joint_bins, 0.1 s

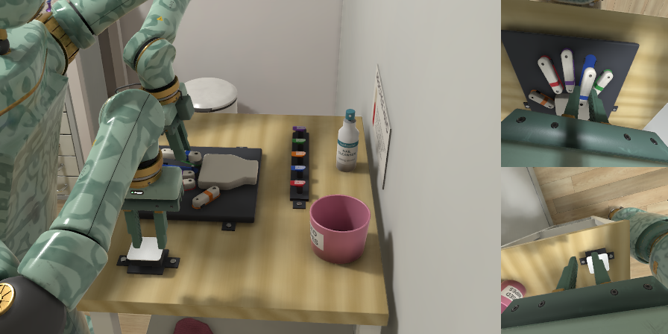R joints 105 51 -66 131 -129 136 121, 423 -198 102, 1 1 -100, -100 0 -1, 27. L joints 138 30 -108 134 122 -90 119, 419 107 63, 19 4 -98, 14 99 7, 17. Torso joints 148. Base. Camera 638 -901 725, -7 82 -57, 100 7 -2

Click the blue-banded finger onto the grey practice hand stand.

128 128 128 128 128 128 128 63 128 128 128 129 128 128 129 23 128 128 128 128
